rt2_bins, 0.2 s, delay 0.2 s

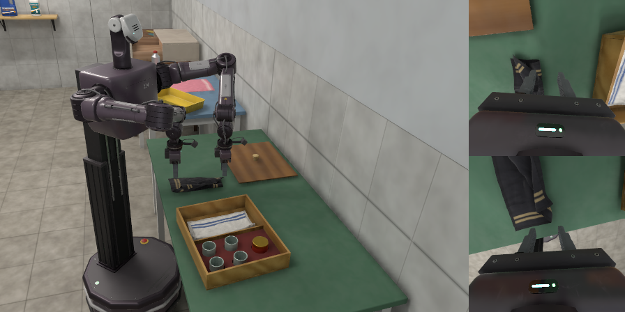R 255 66 109, 0 0 -100, 57 -82 0, 45. L 434 192 108, 0 0 -100, 58 -82 0, 44. Base. Camera 1163 -1167 1027, -39 79 -48, 88 47 5

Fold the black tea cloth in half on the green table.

0 128 128 128 128 128 128 151 128 128 128 128 128 128 153 106 149 128
